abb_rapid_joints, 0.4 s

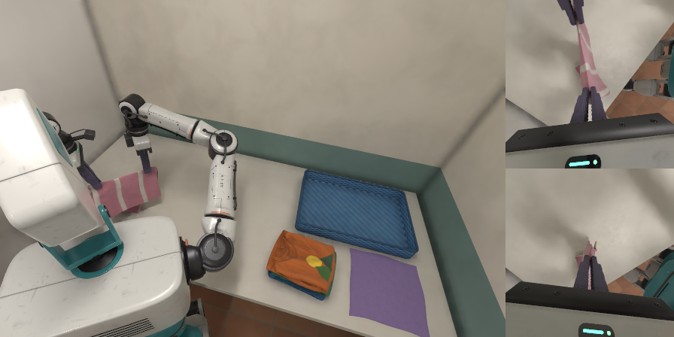R joints 111 21 -88 77 -70 101 140, 488 -80 213, -2 5 -100, -99 -17 1, 6. L joints 117 31 -93 93 -64 89 -17, 455 85 212, 4 -17 -98, -99 -17 -1, 7. Torso joints 242. Base. Camera -267 -194 887, 67 -28 -69, -32 -94 7
T_ROB_R: MoveAbsJ [111.4,20.9,-88.1,77.4,-69.7,101.3,139.8], vmax, fine, tool0;
T_ROB_R: g_MoveTo 5.9;
T_ROB_L: MoveAbsJ [116.8,31.2,-93.3,93.2,-63.8,89.5,-16.9], vmax, fine, tool0;
T_ROB_L: g_MoveTo 7.5;
Set_torso [242.4];
Set_base [0.0,0.0,0.0];

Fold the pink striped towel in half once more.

T_ROB_R: MoveAbsJ [111.1,20.3,-88.2,76.2,-70.6,101.2,137.0], vmax, fine, tool0;
T_ROB_R: g_MoveTo 7.1;
T_ROB_L: MoveAbsJ [117.0,30.9,-93.6,93.5,-64.1,88.9,-14.5], vmax, fine, tool0;
T_ROB_L: g_MoveTo 4.8;
Set_base [-0.1,0.0,0.0];
